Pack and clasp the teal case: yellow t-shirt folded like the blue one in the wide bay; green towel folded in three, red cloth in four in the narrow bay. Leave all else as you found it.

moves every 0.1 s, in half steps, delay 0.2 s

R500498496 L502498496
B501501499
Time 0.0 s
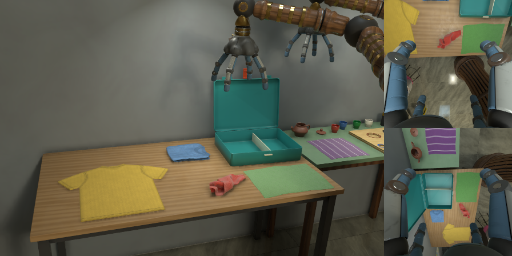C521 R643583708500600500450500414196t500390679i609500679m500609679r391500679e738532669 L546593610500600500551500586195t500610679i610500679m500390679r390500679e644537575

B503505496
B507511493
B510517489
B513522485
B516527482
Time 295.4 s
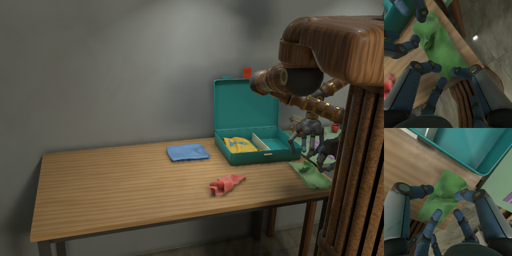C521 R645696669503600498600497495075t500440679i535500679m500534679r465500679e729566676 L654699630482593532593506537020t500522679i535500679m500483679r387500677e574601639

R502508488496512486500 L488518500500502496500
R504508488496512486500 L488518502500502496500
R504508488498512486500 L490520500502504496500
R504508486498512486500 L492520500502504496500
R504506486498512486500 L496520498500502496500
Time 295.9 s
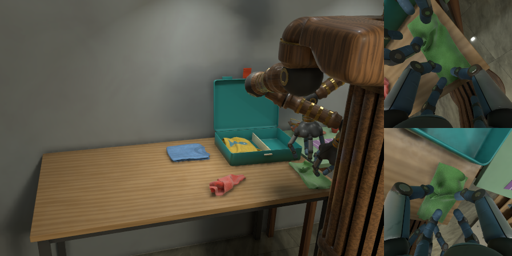C521 R647698667514599495598486484075t500440679i535500679m500534679r465500679e721568678 L652704631485593533594503534020t500522679i535500679m500483679r387500677e570603638

R504506488498512486500 L496520498500502496500
R502508488498512486500 L498520498
R502508488498512484500 L500520498
R502506488496512486500 L498520498
R504506488496510488500 L498518498
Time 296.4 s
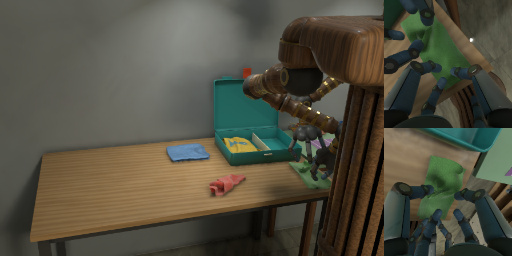C521 R649700664526596491592472473075t500440679i535500679m500534679r465500679e713571679 L651710631488593534595500533020t500522679i535500679m500483679r387500677e569606637

R504506490498510488500 L498516498
R502504492500508490500 L500514498
R500502494500504494500 L500510498
R500500496500502496500
hold
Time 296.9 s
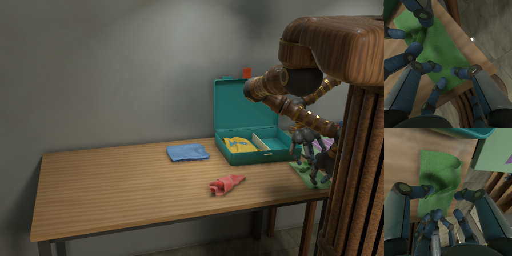C521 R650702662534593487587463467075t500440679i535500679m500534679r465500679e708573680 L651715631488593534595500532019t500522679i535500679m500483679r387500677e569608636

hold
R500502496
R502508496
R502512496
R500512496
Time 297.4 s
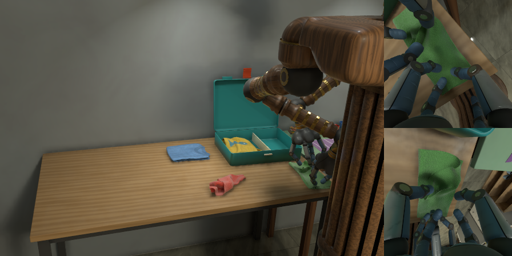C521 R650703661535593487586462466075t500440679i535500679m500534679r465500679e707574680 L651715631488593534595500532019t500522679i535500679m500483679r387500677e569608636

R500514496
R500514496
R500514498
R500512500
R500510498
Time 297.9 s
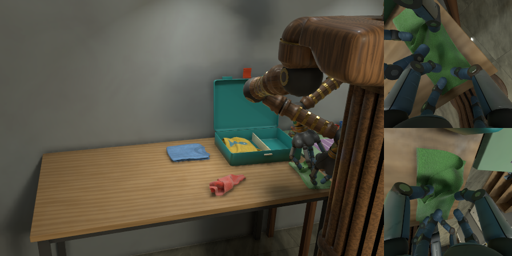C521 R651707661535593487586462466075t500440679i535500679m500534679r465500679e707577680 L651715631488593534595500532019t500522679i535500679m500483679r387500677e569608636

R498508498
R494504502
R492500506
R492500508
R492500508 L498502498
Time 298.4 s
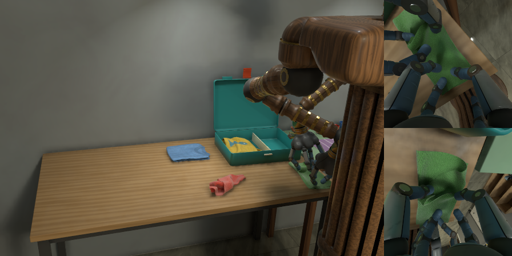C521 R650709662535593487586462466074t500441679i535500679m500534679r465500679e706578680 L651715631488593534595500532019t500522679i535500679m500483679r387500677e569608636

R490498506
R490498506
R492500508
R492500508
R492498508
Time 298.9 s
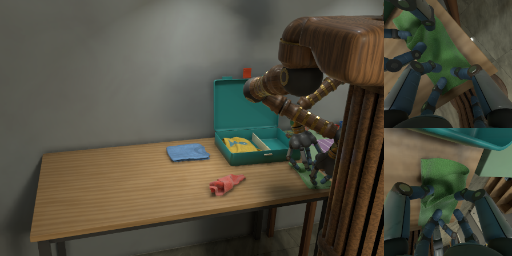C521 R648709664535593487586462466074t500441678i535500679m500534679r465500679e704579680 L651715631488593534595500532019t500522679i535500679m501483679r387500677e569608636

R492498508
R490500508
R490500506
R494498502
R498498500
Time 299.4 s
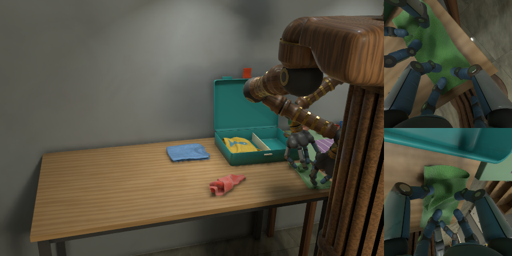C521 R646710667535593487586462466073t500442678i535500679m500534679r465500679e702579680 L651715631488593534595500533019t500522679i535500679m501483679r387500677e569608636

hold
hold
R496498502
R494498506
R494500508
R494500510
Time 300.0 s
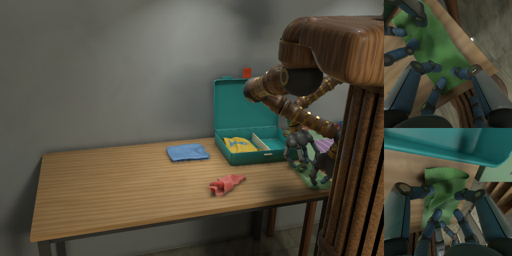C521 R645709668535593487586463466074t500441678i535500679m500534679r465500679e702579680 L651715631488593534595500532019t500522679i535500679m501483679r387500677e569608636

R492500510
R492500508
R492498508
R494498510
R494500510
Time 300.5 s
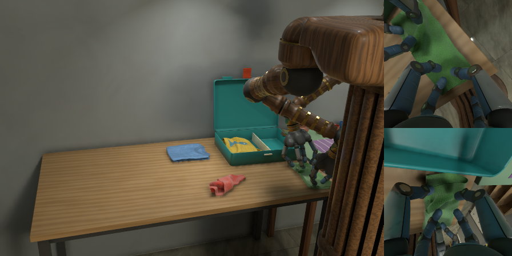C521 R643709671535593487586463466074t500441679i535500679m500534679r465500679e700580680 L651715631488593534595500532019t500522679i535500679m501483679r387500677e569608636

R494500508
R492498508
R494498508
R496500504
hold
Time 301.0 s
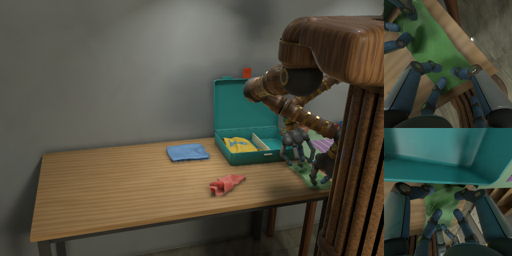C521 R641710674535593487586462466074t500441679i535500679m500534679r465500679e699580680 L651715631488593534595500532019t500522679i535500679m501483679r387500677e569608636

hold
R500494498
R500488498
R498482496
R500480492
R500480492
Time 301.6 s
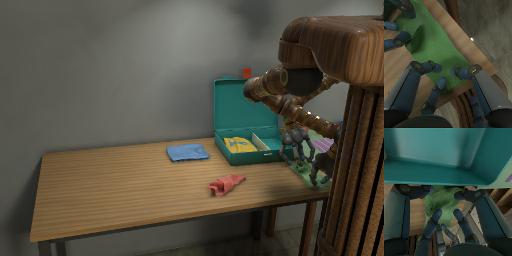C521 R641708674535593487586463466075t500440679i535500679m500534679r465500679e699579680 L651715631488593534595500532019t500522679i535500679m501483679r387500677e569608636

R500484492
R502488488
R504488486
R506490486
R506492482
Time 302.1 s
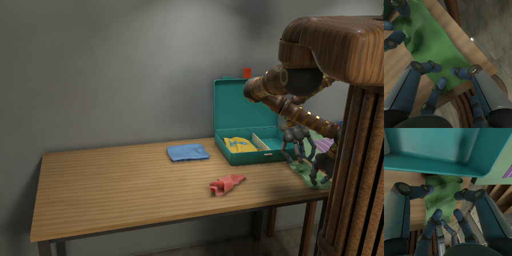C521 R642704672535593487586463466075t500440679i535500679m500534679r465500679e701576680 L651715631488593534595500532019t500522679i535500679m501483679r387500677e569608636

R509492480
R511494480
R508496482
R506498486
hold
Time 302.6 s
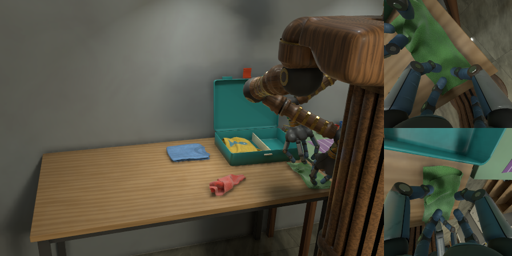C521 R645702668535593487586463466075t500440679i535500679m500534679r465500679e703574680 L651715631488593534595500532019t500522679i535500679m501483679r387500677e569608636

R500498496
hold
hold
R498502494
R498506490
R498512488
